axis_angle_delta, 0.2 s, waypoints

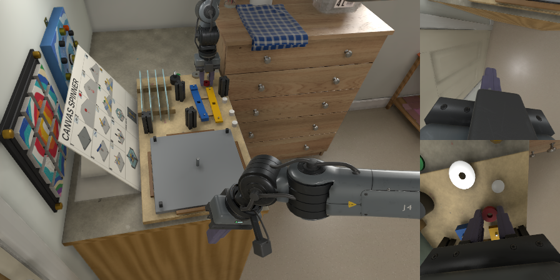R 170 -452 840, 0 0 -100, -100 0 0, 28. L 291 251 965, 37 0 -93, -93 0 -37, 0. Base. Camera 373 506 1572, -16 -65 -74, -98 19 4

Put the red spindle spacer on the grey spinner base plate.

right position: 0.1 0.5 2.7; rotation: 0.91 0.21 0.35 0.1; gripper: 0.0
left position: 0.0 0.0 0.0
base: 0.0 0.0 0.0
